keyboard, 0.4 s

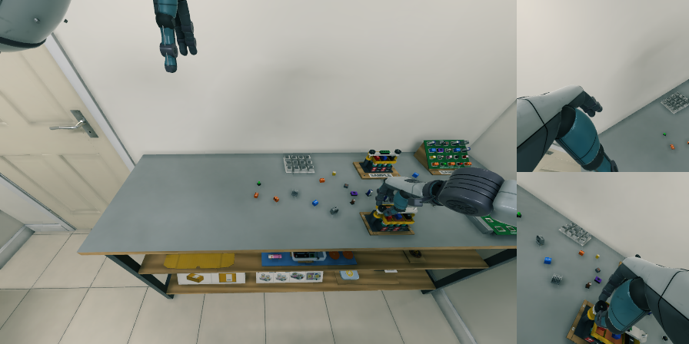R 437 535 375, -1 100 0, -2 0 100, 8, tips 19 39 153, 25 79 155, 9 55 87. L -168 96 466, 0 100 0, 2 0 -100, 119, tips 21 14 152, 30 -130 154, 6 -130 154. Base. Camera 649, 0 70 72, 100 0 0

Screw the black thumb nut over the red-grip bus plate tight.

R> z7 thumb -2 -14 2 index -1 13 2
